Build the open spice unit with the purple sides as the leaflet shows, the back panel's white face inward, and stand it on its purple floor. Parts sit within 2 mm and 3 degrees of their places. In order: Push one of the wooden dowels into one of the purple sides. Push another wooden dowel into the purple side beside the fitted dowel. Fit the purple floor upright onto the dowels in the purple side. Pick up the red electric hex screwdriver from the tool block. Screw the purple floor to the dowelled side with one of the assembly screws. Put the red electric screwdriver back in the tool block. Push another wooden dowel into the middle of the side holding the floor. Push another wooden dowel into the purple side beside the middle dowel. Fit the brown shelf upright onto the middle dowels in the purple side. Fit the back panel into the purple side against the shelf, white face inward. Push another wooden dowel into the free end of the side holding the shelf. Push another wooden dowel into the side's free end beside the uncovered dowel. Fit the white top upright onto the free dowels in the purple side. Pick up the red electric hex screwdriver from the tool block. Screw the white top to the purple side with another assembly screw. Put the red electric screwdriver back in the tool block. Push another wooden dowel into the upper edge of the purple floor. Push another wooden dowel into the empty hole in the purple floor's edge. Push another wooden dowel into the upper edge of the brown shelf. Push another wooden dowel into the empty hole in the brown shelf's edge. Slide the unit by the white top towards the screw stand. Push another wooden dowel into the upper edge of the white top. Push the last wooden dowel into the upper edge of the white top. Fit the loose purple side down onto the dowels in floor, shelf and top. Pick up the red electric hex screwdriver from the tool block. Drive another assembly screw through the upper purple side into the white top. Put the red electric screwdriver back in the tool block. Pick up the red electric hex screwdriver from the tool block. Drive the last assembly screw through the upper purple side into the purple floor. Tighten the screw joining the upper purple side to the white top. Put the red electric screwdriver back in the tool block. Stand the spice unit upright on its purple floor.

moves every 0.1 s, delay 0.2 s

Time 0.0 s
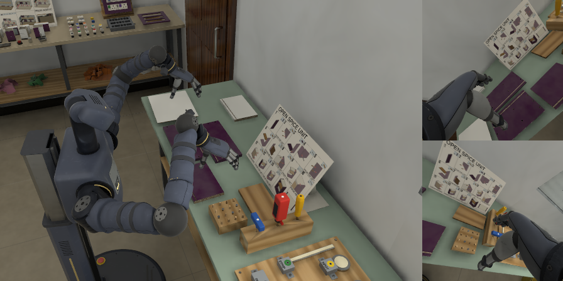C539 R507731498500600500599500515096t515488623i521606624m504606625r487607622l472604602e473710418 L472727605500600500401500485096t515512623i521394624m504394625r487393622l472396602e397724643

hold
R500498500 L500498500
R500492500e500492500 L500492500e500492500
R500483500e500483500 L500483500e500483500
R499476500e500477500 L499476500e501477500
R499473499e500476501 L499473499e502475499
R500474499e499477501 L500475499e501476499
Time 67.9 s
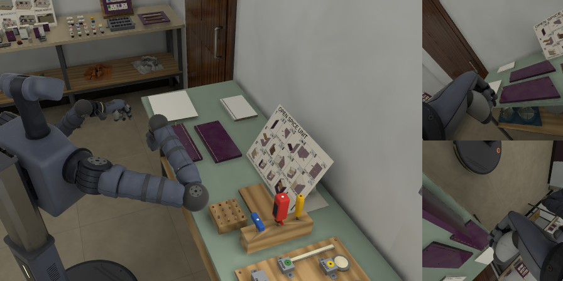C539 R452754558538557573424564489000t521544580i518548624m506543574r490540566l478539560e488733464 L404754599541588525442546433000t521456580i517452624m506457574r490460566l478461560e314778590

B478498587
B478498586
B479498583
B480498580
B480498577
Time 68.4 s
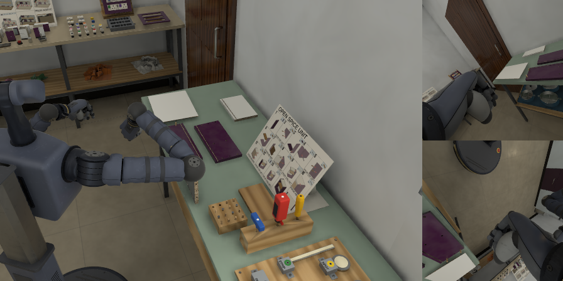C539 R420755576513557581431564466000t521544580i518548624m506543574r490540566l478539560e483733498 L362754600532588536465546418000t521456580i517452624m506457574r490460566l478461560e279778563

B481498573
B483498567
B484498561
R501500501 B485498555
L501500500 B487499548
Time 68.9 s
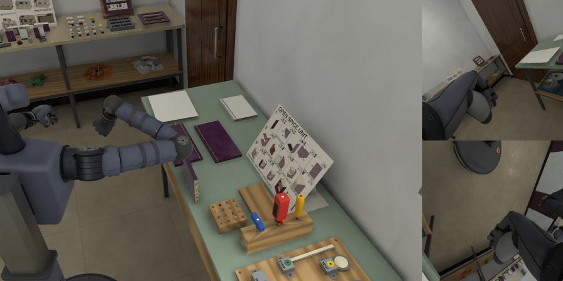C539 R388754582490557582444564448000t521544580i518548625m506543574r490540566l478539560e470733525 L325753589520588544490546412000t521456580i517452624m506457574r490460566l478461560e256778531

L501500500 B490499540
R501500500 B491499534
L501500501 B493499527
R501500500 B495499519
L501500500 B498499511
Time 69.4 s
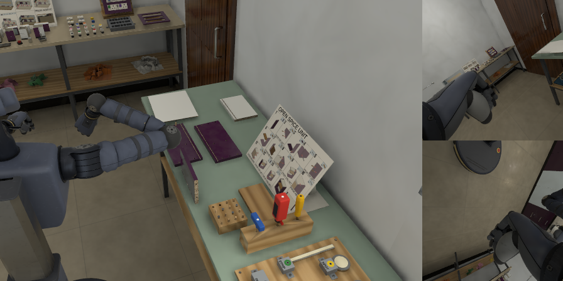C539 R368754582476557579453564439000t521544580i518548625m506543574r490540566l478539560e459733540 L305754578512588547505546412000t521456580i517452624m506457574r490460566l478461560e247778508

R501500500 L502500501
hold
hold
hold
R500500499
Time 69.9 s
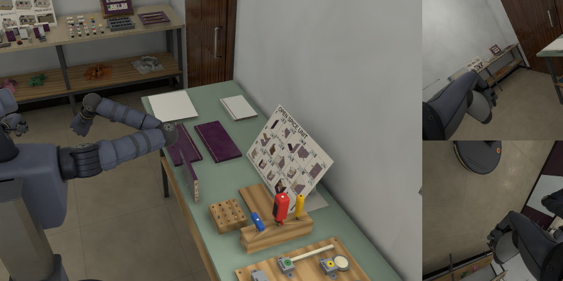C539 R364754581473557578456564438000t521544580i518548625m506543574r490540566l478539560e456733543 L302754575510588547508546412000t521456580i517452624m506457574r490460566l478461560e246778504

hold
hold
B500500500
Rt500501505i499506502m500500502
Rt499495524i499521504m499503517
Rt496473541i501541503m498522540
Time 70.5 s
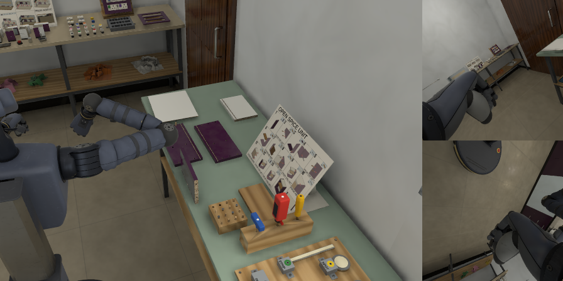C539 R364755581473557578456564437000t521544580i518548625m506543574r490540566l478539560e457733543 L301754575510588547508546412000t521456580i517452624m506457574r490460566l478461560e246778504

Rt495449536i505548499m499544545
Rt496452520i506540496m501554533l501500500
Rt498468503i505524495m502541512
Rt499487498m502523501
Rt500494499i502507498m501510499
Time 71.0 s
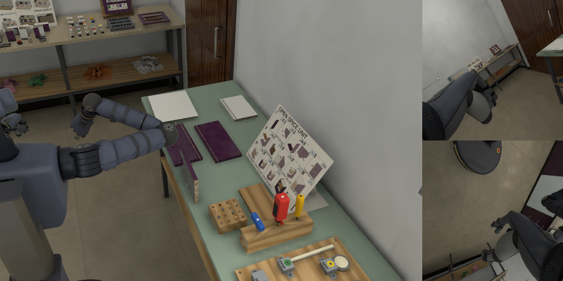C539 R364754581473557578456564438071t516502625i521593628m505583624r490540566l478539560e457733543 L301754575510588547508546412000t521456580i517452624m506457574r490460566l478461560e246778504

hold
Rm500502500
hold
R500500500500501500500
R501499501498503501500
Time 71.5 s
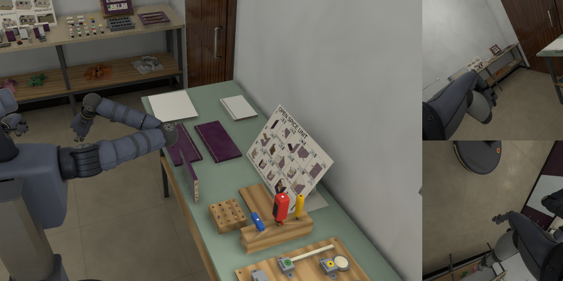C539 R364754581473557578456564438096t515488623i524606624m507606625r490540566l479539560e457733543 L301754575510588547508546412000t521456580i517452624m506457574r490460566l478461560e246778504

R503499502496507502500
R504498502495512504500
R506498503493517505500e501503499
R507497504491520506500e499505500
R508497504489523507500e499504500
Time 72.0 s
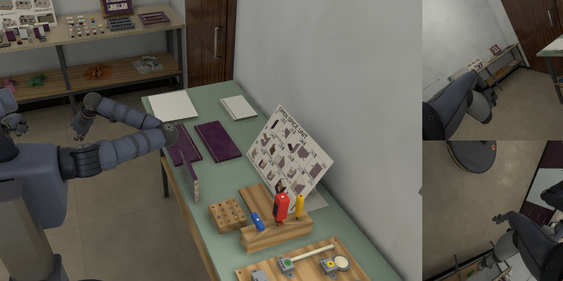C539 R365754582479560577447560440096t515487623i524606624m507606625r490540566l479539560e457733542 L301754575510588547508546412000t521456580i517452624m506457574r490460566l478461560e246778504

R508496504488527509500e500503499
R508495504487530510500e501504499
R508495504486531511500e500504499
R508495503485532512500e499504499
R508494503484533513500e499504499
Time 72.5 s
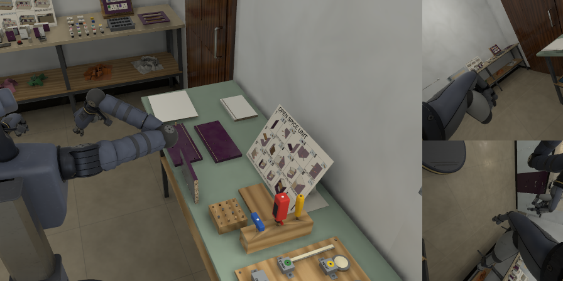C539 R370753584503574567416539461096t515487623i524606624m507606625r490540566l479539560e456735542 L301753575510588547508546412000t521456580i517452624m506457574r490460566l478461560e246778504

R507494503484534513500e500504499
R506493503484533513500e500504499
R505493503485531513500e501504498
R504494502486529512500e501504498
R503493503487527511500e501504499
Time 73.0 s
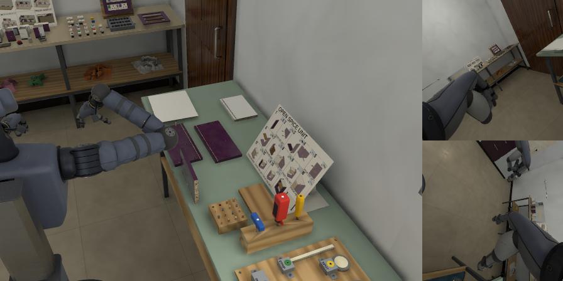C539 R375750584515592535401512511096t515487623i524606624m507606625r490540566l479539560e456737542 L301754575510588547508546412000t521456580i517452624m506457574r490460566l478461560e246778504

R503494503489524510500e500503499
R502494503490521509500e499503500
R502495502492517508500e500503499
R501497502494512506500
R501498501496507503500
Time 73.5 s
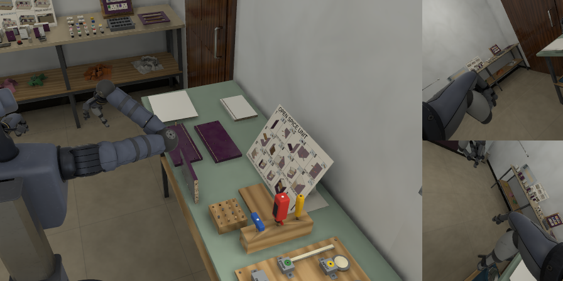C539 R376747585506600507416501554096t515487623i524606624m507606625r490540566l479539560e456739541 L301754575510588547508546412000t521456580i517452624m506457574r490460566l478461560e246778504

R500498501498503501500
R500499500500501500500
hold
hold
hold
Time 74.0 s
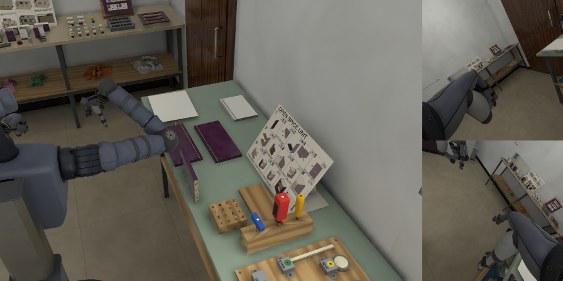C539 R376746585500600500424500565096t515487623i524606624m507606625r490540566l479539560e456740541 L301754575510588547508546412000t521456580i517452624m506457574r490460566l478461560e246778504

R500498500 L500498500
R500493500e500493500 L500493500e500492499
R499485500e500485499 L500485500e500484498
R499478499e500479500 L500478499e500478500
R500473499e499478502 L500473499e501476504
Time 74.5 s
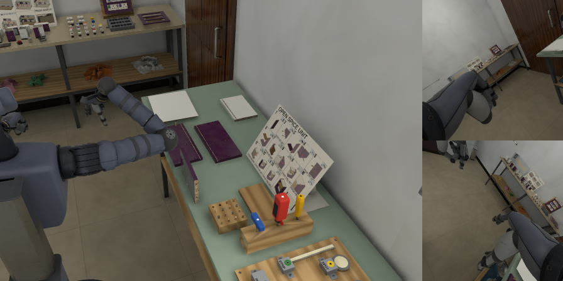C539 R376744585500600500424500565096t515487623i524606624m507606625r490540566l479539560e456738541 L301751576510588547508546412000t521456580i517452624m506457574r490460566l478461560e246777504

R500474500e499478502 L500473500e501476504
R500477501e500478500 L500477500e500478501
R500479500e501479499 L500479500e500479500
R500479499e501479499 L500480500e500479499
R500479499e501479499 L500480500e500479499
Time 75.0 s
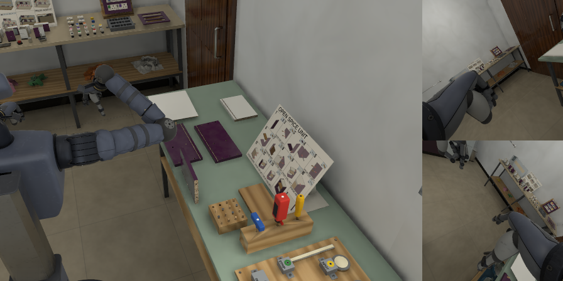C539 R376731585500600500424500565096t515487623i524606624m507606625r490540566l479539560e456727542 L302738575510588547508546412000t521456580i517452624m506457574r490460566l478461560e246764505

R500481500e501479499 L500481500e499480498
R500486500e502481497 L500486500e498482495
R500493500 L500493500e499491495
hold
hold
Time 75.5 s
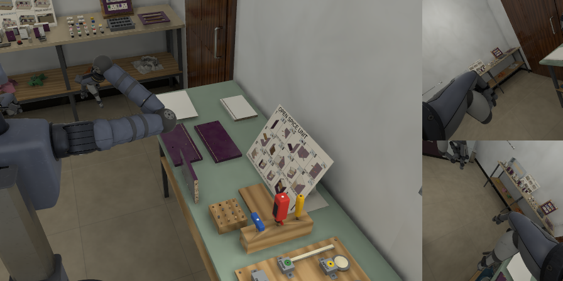C539 R376721585500600500424500565096t515487623i524606624m507606625r490540566l479539560e456715541 L302729575510588547508546412000t521456580i517452624m506457574r490460566l478461560e246753504

hold
hold
hold
B492500500
B477500500
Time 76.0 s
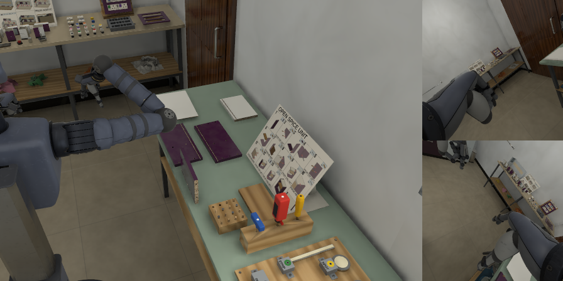C539 R376721585500600500424500565096t515487623i524606624m507606625r490540566l479539560e456715541 L302729576510588547508546412000t521456580i517452624m506457574r490460566l478461560e246753504

B461500500
B453500499
B452500499
L500498496 B460500498
B475500499
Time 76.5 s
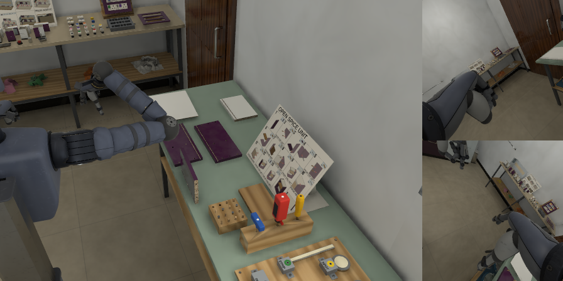C539 R380721569500600500423500564096t515487623i524606624m507606625r490540566l479539560e460715528 L305728559510588547509546412000t521456580i517452624m506457574r490460566l478461560e249753490

hold
hold
hold
hold
hold
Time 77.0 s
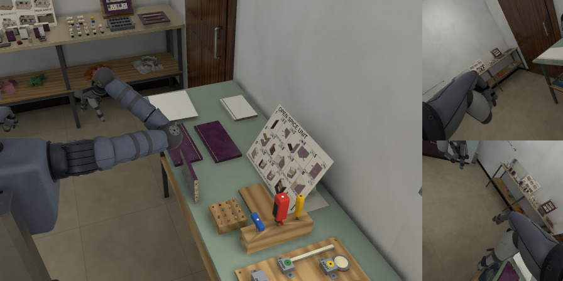C539 R383722561500600500424500565096t515487623i524606624m507606625r490540566l479539560e463715516 L308729552511588547508546412000t521456580i517452624m506457574r490460566l478461560e253753479

hold
hold
hold
hold
hold
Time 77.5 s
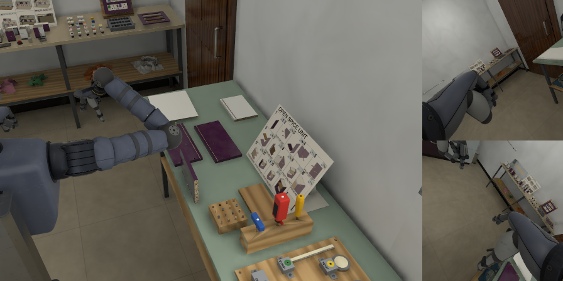C539 R383721560500600500424500565096t515487623i524606624m507606625r490540566l479539560e463715516 L308728550510588547509547412000t521456580i517452624m506457574r490460566l478461560e252753479

R505478492507502504500t500511501i500493501m500493500
R510458488513505508500t500517501i500488501m500488500
R513450486515506510500t500515501i500487501m500488500
R512450486515505510500t500513500i500488500m500488500
R512451486515505510500t500514500i500488500m500488500
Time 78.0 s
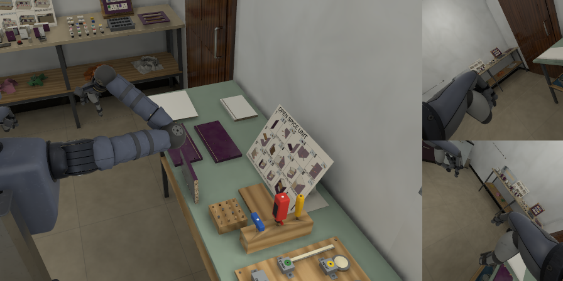C539 R385710558493599512427486567081t515500624i524596626m507598625r490540566l479539560e467711512 L308729551510588547509546412000t521456580i517452624m506457574r490460566l478461560e252753479

R511451487515506510500i500489500m500488500
R511451487515505509500t500505500i500490500m500488500e514484474
R512452486516505509500t500503500i500495500m500495500e505500488
R517455487516506509500t500498500i499500500m500499500e496515503
R523459488516507508500t500512499i499494499m500495499r500500498l500500499
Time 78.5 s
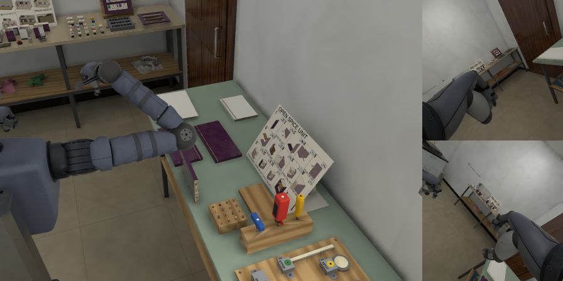C539 R391685553479590538438458566051t515515624i524581626m507581625r490540566l479539560e477700498 L308728551510588547509546412000t521456580i517452624m506457574r490460566l478461560e252753479

R533466489515508505500t500501500i500498500m500498500r500500499l501500500
R542474488514510502500t500512498i500493499m500493498r500500499l500500499
R549484489513510499500t500496500i501501500m500501500r500500501l500500501
R552493491511510497500i500502500
R553499493509511496500
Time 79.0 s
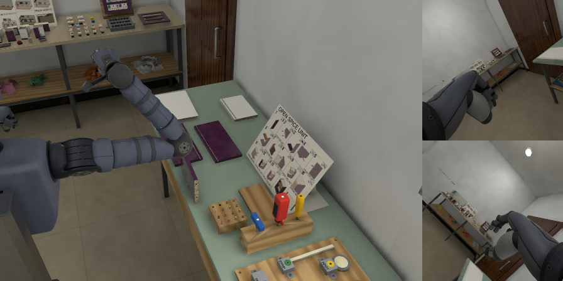C539 R408664546478571567454432557036t515523624i523574625m507574624r490540565l479539559e473712502 L308729551510588547509546412000t521456580i517452624m506457574r490460566l478461560e252753478

R553501494508511495500l501500500
R554502494508511494500
R554502493508510495500
R553502493508510495500e493517498
R553502494508511495500e494515497
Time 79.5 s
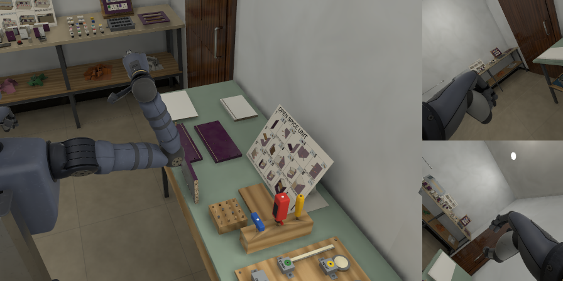C539 R437663543497558581459425552044t515517624i524577625m507577625r490540566l479539560e465727506 L308729551510588547509546412000t521456580i517452624m506457574r490460566l478461560e252753478

R553501494509511495500
R553502494509511495500
R553503494508511495500
R552504493507511496500
R550511491507511500500
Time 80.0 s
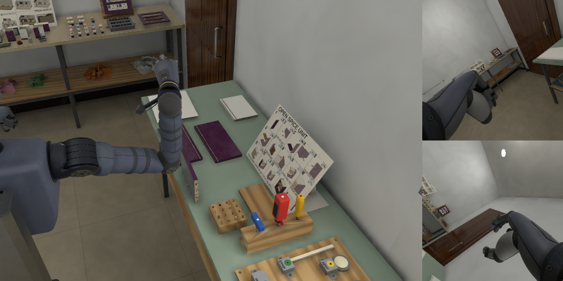C539 R464663540515545588462420547045t515517624i524577625m507577625r490540566l479539560e461735506 L308728551510588547509546412000t521456580i517452624m506457574r490460566l478461560e252753479

R546520490506512504500
R534529490502513509500
R521535490499512514500
R510537490498509516500
R503538490497508517500
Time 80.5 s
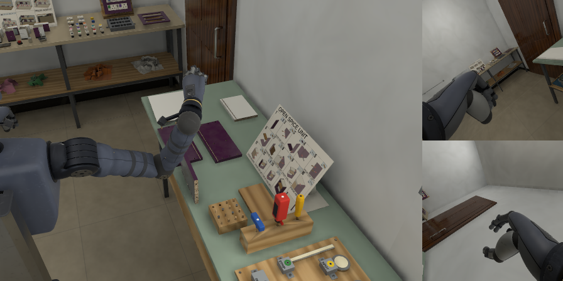C539 R491673535533538586479414546045t515517624i523577625m507577625r490540566l479539560e455742506 L308728551510588547509546412000t521456580i517452624m506457574r490460566l478461560e252753479

R500538490497507517500
R499538491497507518500e481523488
R499537492496506518500e482523485
R499537491496506517500e481519489
R499538490496506517500e481520484
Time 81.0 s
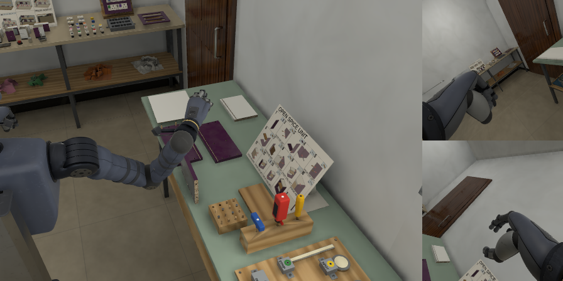C539 R492694530530553579514415551045t515517624i523577625m507577625r490540566l479539560e444754504 L308729551510588547509546412000t521456580i517452624m506457574r490460566l478461560e252753479

R499538491496506518500e481520481
R500537491496507518500e480516488
R500538491496507518500
R499538491496506517500e480513491
R499538492497506517500e481515481
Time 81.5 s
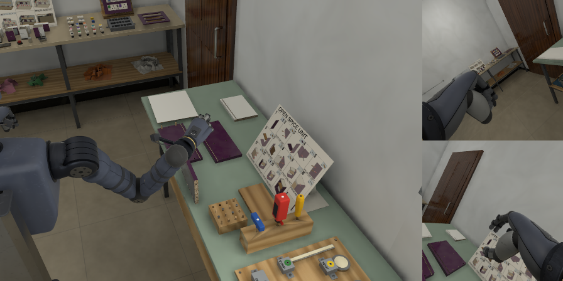C539 R491715525519567572546429553045t515517624i523577625m507577625r490540566l479539560e433764497 L308728551510588547509546412000t521456580i517452624m506457574r490460566l478461560e252753478

R500538491497506518500e482514482
R500538490496506518500e483509490
R500539491496506517500e483506496
R500539491496506517500
R500538491496507518500
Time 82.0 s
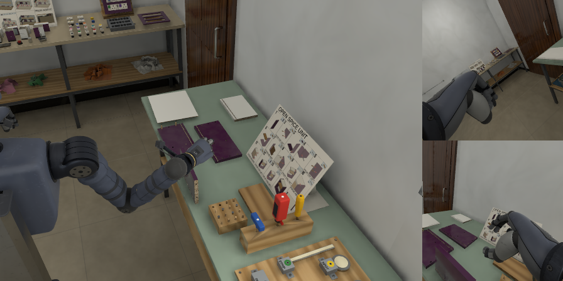C539 R491737519504575566572452550045t515517624i523577625m507577625r490540566l479539560e423770490 L308728550510588547509546412000t521456580i517452624m506457574r490460566l478461560e252753479

R500538491496507518500
R500539490497506517500
R500539491497506517500
R499540493496506517500e490502500
R498539497496505515500
